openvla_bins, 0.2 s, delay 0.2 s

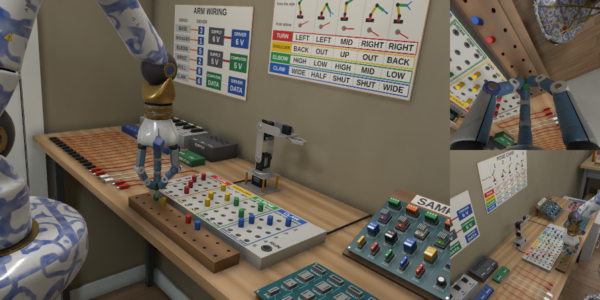R -150 72 929, -6 95 30, -93 -16 32, 7, tips 0 -10 146, 11 6 146, -10 6 146. Base. Camera 415, 7 -95 -29

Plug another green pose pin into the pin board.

162 132 124 128 128 128 0 128 128 128 128 128 128 128 128 128 128 128 128
